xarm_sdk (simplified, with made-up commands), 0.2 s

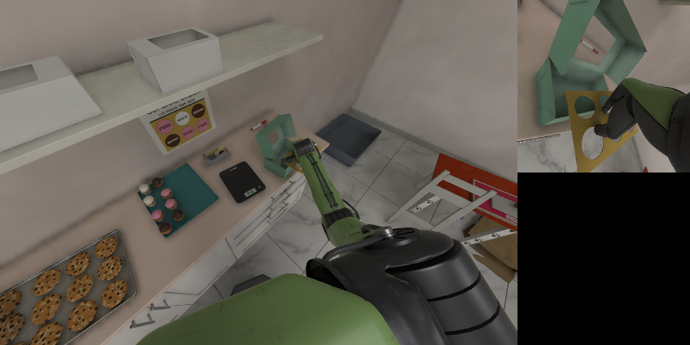R 584 -399 125, 0 -30 -95, 97 -22 6, 13, tips 15 25 124, 15 63 125, 6 44 68, -10 41 61. Base. Camera 119 -25 766, 56 -20 -80, -34 -94 0
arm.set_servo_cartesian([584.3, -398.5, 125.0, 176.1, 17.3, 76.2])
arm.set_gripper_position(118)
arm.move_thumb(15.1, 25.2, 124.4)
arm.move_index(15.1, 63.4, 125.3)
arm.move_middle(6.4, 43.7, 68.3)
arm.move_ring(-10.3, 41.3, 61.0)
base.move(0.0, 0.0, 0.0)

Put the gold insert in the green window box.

arm.set_servo_cartesian([597.4, -387.9, 119.8, 177.1, 16.3, 77.0])
arm.set_gripper_position(0)
arm.move_thumb(15.2, 30.5, 123.5)
arm.move_index(15.3, 58.2, 124.3)
arm.move_middle(6.3, 43.7, 68.2)
arm.move_ring(-10.3, 41.4, 61.0)
